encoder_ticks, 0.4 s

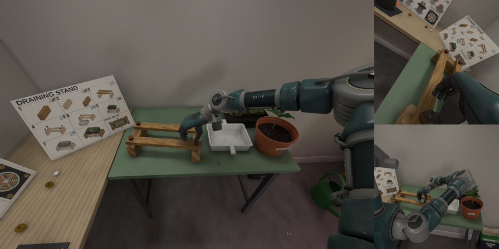R joints 110 34 -130 91 -35 34 121, 555 -43 126, 1 3 -100, 18 98 3, 30, tips 16 24 124, 21 69 126, 4 69 125, -13 70 122, -27 72 110. Torso joints 676. Base. Head -3 43. Camera 132 -7 604, 73 -4 -68, -5 -100 0
3295,2438,567,3079,1648,2439,3422,30,16,24,124,21,69,126,4,69,125,-13,70,122,-27,72,110,676,0,0,2048,2015,2537

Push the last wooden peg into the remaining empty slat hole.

3285,2449,573,3085,1650,2436,3409,32,14,22,126,21,70,126,4,69,125,-13,70,122,-27,71,109,676,0,0,2048,2017,2537
